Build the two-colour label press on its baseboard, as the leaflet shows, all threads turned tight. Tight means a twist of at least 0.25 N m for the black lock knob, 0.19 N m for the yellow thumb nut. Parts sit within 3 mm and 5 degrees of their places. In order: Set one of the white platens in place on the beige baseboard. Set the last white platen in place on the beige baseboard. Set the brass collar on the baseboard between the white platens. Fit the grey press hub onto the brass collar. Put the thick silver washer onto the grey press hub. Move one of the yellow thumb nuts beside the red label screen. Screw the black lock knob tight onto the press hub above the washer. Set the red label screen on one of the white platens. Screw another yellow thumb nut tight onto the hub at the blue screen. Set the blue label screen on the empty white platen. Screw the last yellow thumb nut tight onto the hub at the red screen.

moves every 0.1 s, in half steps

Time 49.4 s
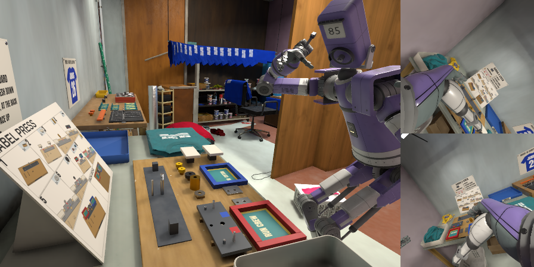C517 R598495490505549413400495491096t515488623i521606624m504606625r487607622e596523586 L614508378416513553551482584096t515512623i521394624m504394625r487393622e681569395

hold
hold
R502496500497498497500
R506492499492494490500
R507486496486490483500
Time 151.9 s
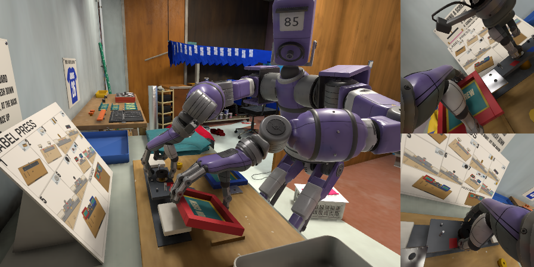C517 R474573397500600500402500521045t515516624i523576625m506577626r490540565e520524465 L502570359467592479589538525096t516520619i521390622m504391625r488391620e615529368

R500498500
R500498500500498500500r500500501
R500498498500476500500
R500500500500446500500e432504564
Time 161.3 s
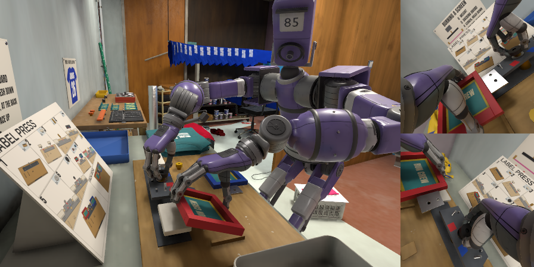C517 R475573397500600500436500423026t508523624i524563624m507565625r490541559e499527491 L502570359467592479589538525096t516520619i521390622m504391625r488391620e615529368

Rt514526492i498491497m499488495r500501498
hold
R498498500500504500500
R498498498500516500500t515526492r500501499
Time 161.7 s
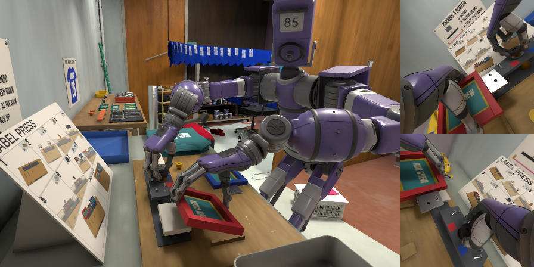C517 R475573397500600500435500424026t509523623i524563624m507565625r490542557e499527491 L502570359467592479589538525096t516520619i521390622m504391625r488391620e615529368

R498498498500524500500
R500498498500528500500t516527492r500501499
R500498498500530500500
R500498498500530500500e510490479
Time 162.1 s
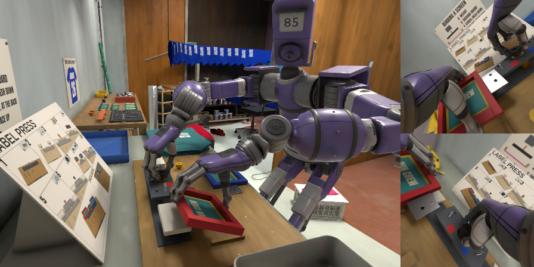C517 R475573397500600500422500437026t509523624i524563624m507565625r490543556e500526489 L502570359467592479589538525096t516520619i521390622m504391625r488391620e615529368

R500498498500526500500t517527492
R500498498500518500500
Rt519528491m499487494
hold
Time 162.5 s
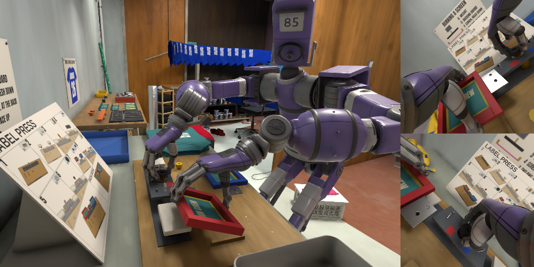C517 R475573397500600500416500446027t509523624i524563624m507565625r490543556e501525487 L502570359467592479589538525096t516520619i521390622m504391625r488391620e615529368

hold
R498500498500516500500t511525492m499486494
R498498498500526500500
R498498500500522500500t507525492
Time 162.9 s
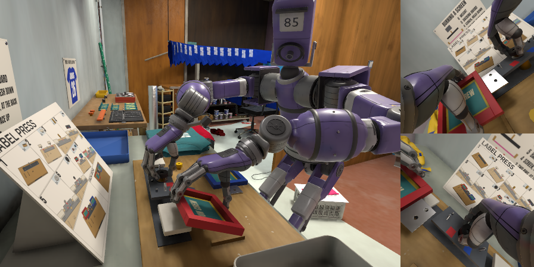C517 R475573397500600500413500452025t519524624i524562624m507565625r490543556e503525484 L502570359467592479589538525096t516520619i521390622m504391625r488391620e615529368

hold
hold
Rt506519495i499494498m499489496
Rt502507499i499498500m500496499
Rt500499500i500501500m500501500
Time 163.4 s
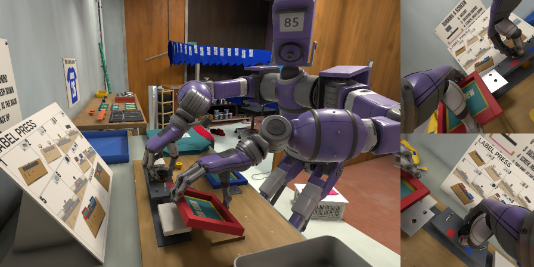C517 R475573397500600500410500457026t517523624i524562624m507566625r490543556e503525484 L502570359467592479589538525096t516520619i521390622m504391625r488391620e615529368

Rt501499500m500501500
Rt501499500i500502500m500502500
Rt501499500i500502500m500502500
Rt500496500i500508500m500507500r500499502
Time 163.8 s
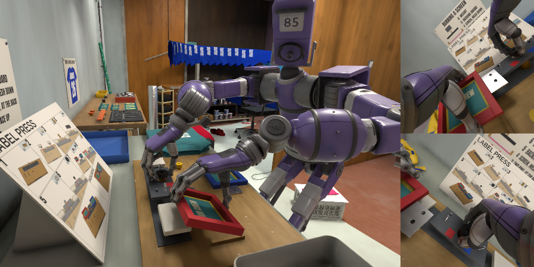C517 R474573397500600500409500458032t518520624i524565624m507568625r490543556e503525484 L502570359467592479589538525096t516520619i521390622m504391625r488391620e615529368

Rt499494500i500513501m500509500r500499505
Rt498495500r500498506
Rt498499500i500506501r500498506
Ri500501500r500499505
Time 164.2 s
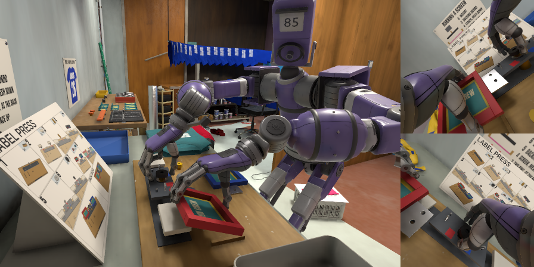C517 R475573397500600500409500458046t516515624i524577626m507577625r490540563e503525484 L502570359467592479589538525096t516520619i521390622m504391625r488391620e615529368

hold
Rr500500502
R500498500
R500496500r500500501
hold
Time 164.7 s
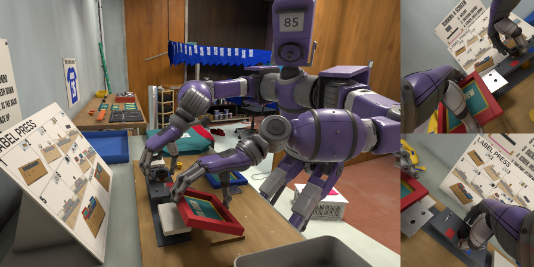C517 R475573397500600500409500458045t516516624i524576625m507577625r490540566e503525484 L502570359467592479589538525096t516520619i521390622m504391625r488391620e615529368

R500494500
R500474502
R502454508500496502500t499503500i500497500m499497500
R505462532499480506500t500504500i500498500m499498500
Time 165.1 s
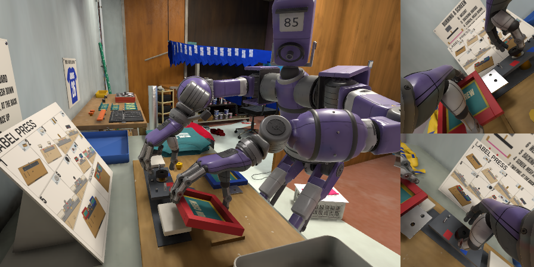C517 R475568398500600500410500457044t515517624i524576625m507576625r490540566e502523485 L502570359467592479589538525096t516520619i521390622m504391625r488391620e615529368

R510486557498466511500t500510499i499495500m500495499r500500498e454494592
R512504575497458513500t500501500i500499500m500499500r499500500e452506609
R514512575497456513500t500508499i500495499m500495499r500500499e462510608
R515518577497454513500t500497500i500501500m500500501r500500501e471514611
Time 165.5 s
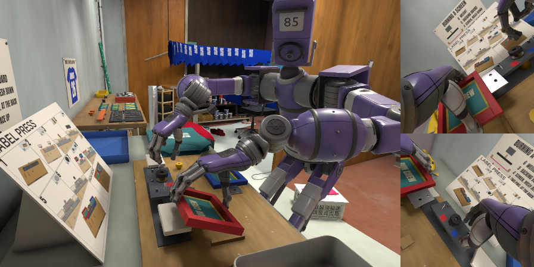C517 R477567411490599496426490433035t515523624i524572625m506573625r490540565e493523505 L502570359467592479589538525096t516520619i521390622m504391625r488391620e615529368

R514516575497456513500i500501500e481510609
R514516575499456513500
R514516575499456513500m500501500
R514516575497456513500
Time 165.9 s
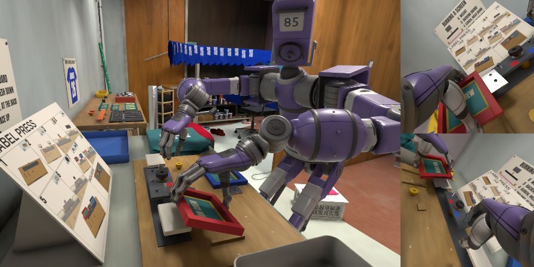C517 R480570426482598490453483414037t515521624i524573625m506573626r490540566e491525528 L502570359467592479589538525096t516520619i521390622m504391625r488391620e615529368

R514516575497456513500
R514516575497456513500
R511514571497458513500
R510514563498464511500
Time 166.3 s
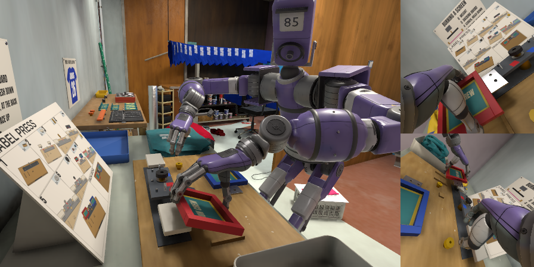C517 R482572440477596482480477405038t515520624i524573625m506573625r490540566e494526549 L502570359467592479589538525096t516520619i521390622m504391625r488391620e615529368

R509512549499472506500
R504506526501484504500
R502502508500494502500
R500500500e499494496
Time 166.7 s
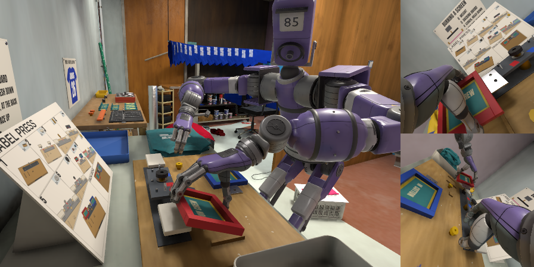C517 R483574448476594477498476403038t515520624i524573625m506573625r490540566e497525557 L502570359467592479589538525096t516520619i521390622m504391625r488391620e615529368

Re499494496
hold
hold
R498508492508500490500
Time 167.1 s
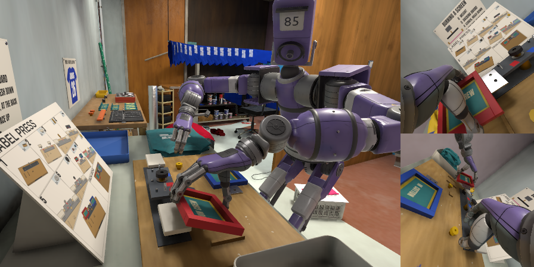C517 R483574448476594477498476403038t515520624i524573625m506573625r490540566e497524556 L502570359467592479589538525096t516520619i521390622m504391625r488391620e615529368

R499516484517500482500
R497520478522500477500
R497524478524498476500
R498526480522498477500
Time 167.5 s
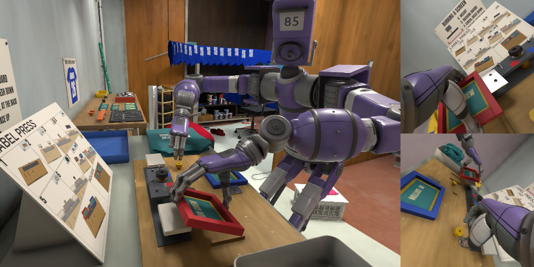C517 R483579445491599491496491401038t515520624i524573625m506573625r490540566e493522547 L502570359467592479589538525096t516520619i521390622m504391625r488391620e615529368

R499528484518500480500t500502500i500498500m500497500
R500532490512500487500t500504500i500496500m500495500e493502469
R501530496i500496500m500495500
R500520500t500504500i500496500m500495500
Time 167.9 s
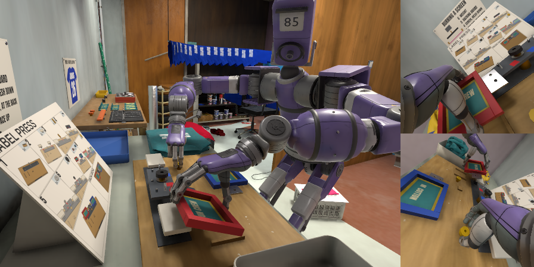C517 R484585443501600500496500400031t515523624i524570625m506569625r490540566e492523539 L502570359467592479589538525096t516520619i521390622m504391625r488391620e615529368

Ri500496500m500495500
Rt500503500i500496500m500495500
Rt499503500i500496500m500495500
Rt499503500i500496500m500494500
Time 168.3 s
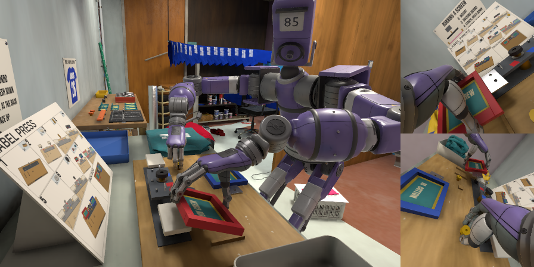C517 R484586443501600500496500400023t515526624i524565625m506563626r490540566e492523539 L502570359467592479589538525096t516520619i521390622m504391625r488391620e615529368

Rt500504500i500496500m500494499
Rt500499500i500495500m500500499
Ri500495500
Rt500503500i500500499m500498499
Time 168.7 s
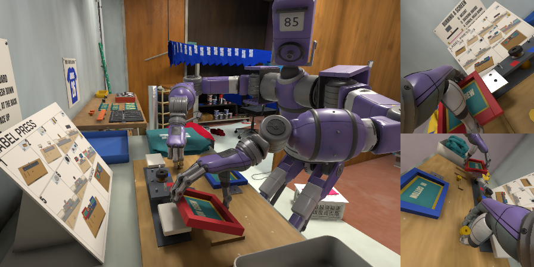C517 R484586443501600500496500400021t515525624i524561626m506562625r490540566e492523539 L502570359467592479589538525096t516520619i521390622m504391625r488391620e615529368

Rt501512498i499498499m500494499r500500499
R500496500t501514497i499497498m500493498r500500497 L496498501502500498500
R497476503498502500500t501514497i499495499m500493498 L480494504506500490500
R489454506497504503500t501514496i499493498m499492497r500500497 L461488508512500481500
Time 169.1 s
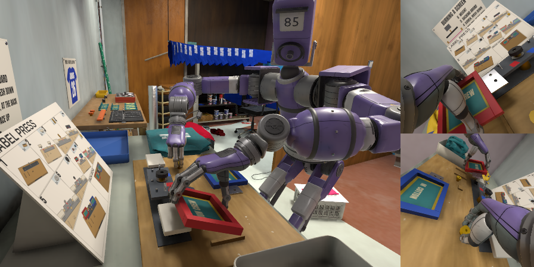C517 R483584443500600499496499400018t515528624i524562625m507561626r490540564e492523540 L501570360469593481590535525096t516520619i521390622m504391625r488391620e612528368

R472438522493512508500t501515496i499492498m499491496r500500497 L448482513514498472500
R457432536490522512500 L446480514516498470500
R446428542487526515500t501516496m500491496r500500497 L444482514518500470500
R444424543485526517500t501516495r500501497 L446484516516500472500
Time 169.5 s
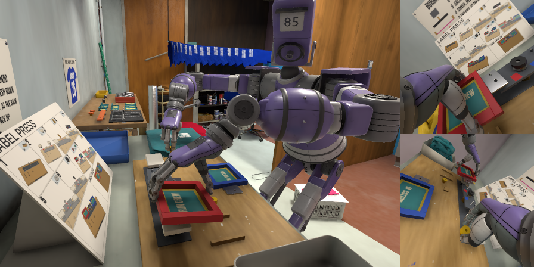C517 R475570449491599493483491402017t515528624i524561625m506560625r490540560e494518550 L490567363490599493595511529096t516520619i521390622m504391625r488391620e593522372

R446430544485526517500t501518494m500491496e519480551 L462502512512500481500
R446428544485526517500i498492497m500490496r500501497e521478549 L479518507506500490500e461498519
R448430542487526515500r500501498 L494518501
R451434537487524515500i498491497
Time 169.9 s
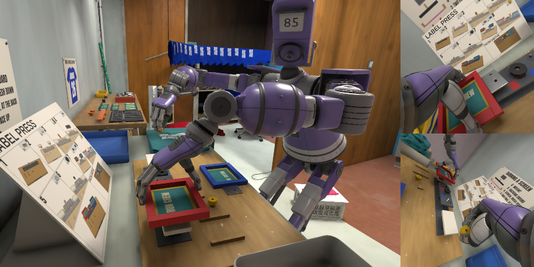C517 R463554458477596485466478408017t516528624i523561625m507560625r490542557e498514560 L485568365500600499596500529096t516520619i521389622m504391625r488391620e583521377

R459450529490518510500t501519494i499491497r500501499
R472466520493512508500
R486482511497506505500t501520494m499489495r500501499
hold
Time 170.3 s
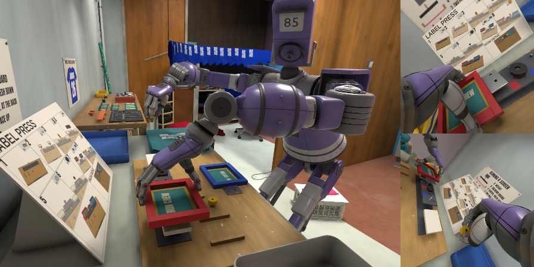C517 R456546463470594483459471414017t515528624i524561625m507560626r490543556e501514564 L485569365500600499596501529096t516520619i521389622m504391625r488391620e583521377

Rt501521494i498491497
hold
R500500500
L500504498
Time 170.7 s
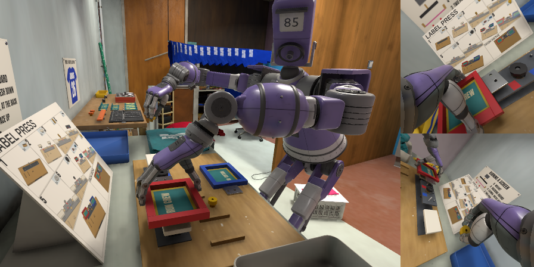C517 R456546463470594483459471414017t516529624i524561625m506560625r490543556e501514564 L485569365500600499596501529096t516520619i521389622m504391625r488391620e583521377

L500510498502500498500
L500514500
L500512500
L500508500
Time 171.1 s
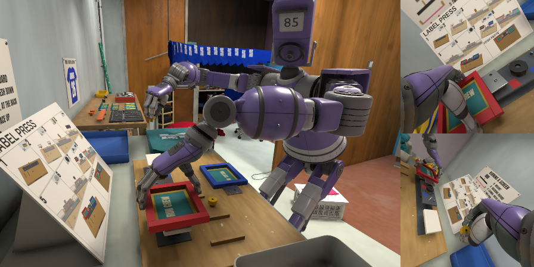C517 R456546463470594483459471414017t516529624i524561625m506560625r490543556e501514564 L485571365501600499596500529096t516520619i521389622m504391625r488391620e583522377

hold
hold
hold
L500510500
L500522500
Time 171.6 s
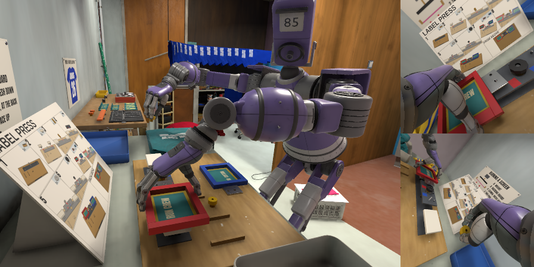C517 R456546463470594483459471414017t516529624i524561625m506560625r490543556e501514564 L485573365501600499596500529096t516520619i521389622m504391625r488391620e583523377

Rm499488494 L500522500
L500516500t497489503i500512504m500510502r500505502
Lt499496501i500504502m500503501r500502501
L500500500t500501500i500499500m500499500r500499500
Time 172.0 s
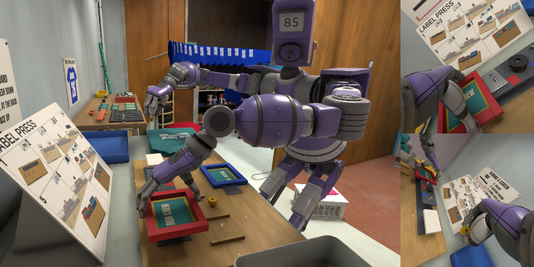C517 R456546463470594483459471414017t516529624i524561625m506560625r490543556e501514564 L485576365500600499596500529096t516520619i521389621m504390625r488390621e583525377

Lt500501499i500499499m500499499r500499499
Lt500502499i500499499m500498499r500498498
Lt498502498i500498498m500498498r500498498
Lt499504497i500495496m500494495r500493495
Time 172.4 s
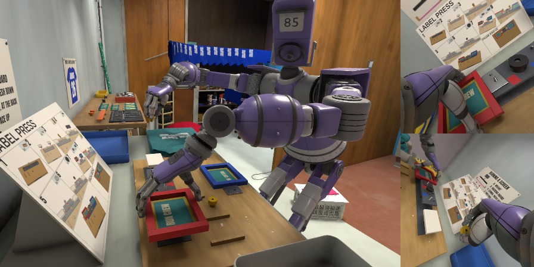C517 R456546463470594483459471414017t516529624i524561625m506560625r490543556e501514564 L485576365501600499596500529096t516523618i521387620m504388624r488389619e583525377

Lt500508494i500492494m500489491r500489493
L500496502t498505497m500491493r500491494
L500474502t500501498
L506452509t500500499i500497498m500497498r500497497
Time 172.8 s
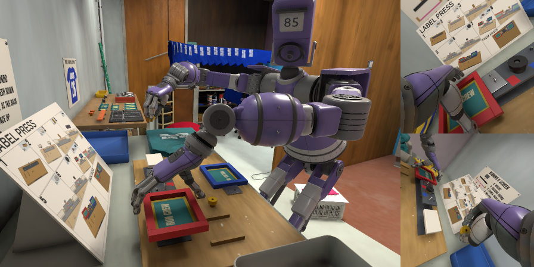C517 R456546463470594483459471414017t516529624i524561625m506560625r490543556e501514564 L485574365501600499596500529096t515529614i522379614m504378616r487378612e583524377

L525460538r500498498
L545484566500498500500t500502499m500499499
Rt500520493 L559502583e552492476
L561510591e545494482
